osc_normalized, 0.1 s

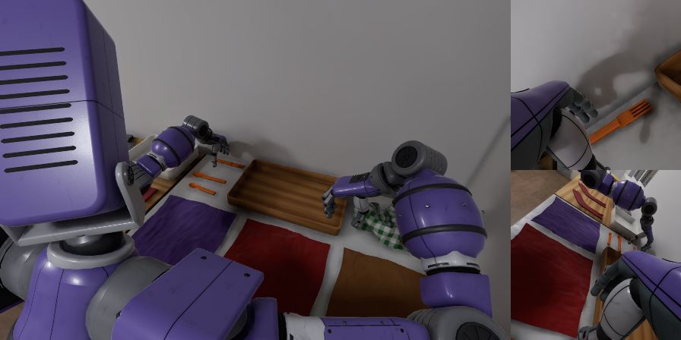R 475 -308 973, 0 0 -100, 17 99 0, 45, tips 15 17 124, 21 76 126, 4 77 125, -12 77 122. L 755 214 832, 0 0 -100, -100 0 0, 80, tips 15 1 125, 21 -94 126, 4 -94 125, -13 -95 122. Base. Camera -10 -309 1468, 71 34 -61, 41 -91 -3

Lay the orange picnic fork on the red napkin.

[0.000, 0.000, 0.000, 0.000, 0.000, 0.000, 0.06, 0.000, 0.000, 0.000, 0.000, 0.000, 0.000, 0.000, 0.000, 0.000, 0.000, 0.000, 0.000, -0.001, -0.001, -0.008, 0.000, 0.000, 0.000, -0.66, 0.000, 0.000, 0.000, 0.000, 0.000, 0.000, 0.000, 0.000, 0.000, 0.000, 0.000, 0.000, 0.000, 0.000, 0.000]
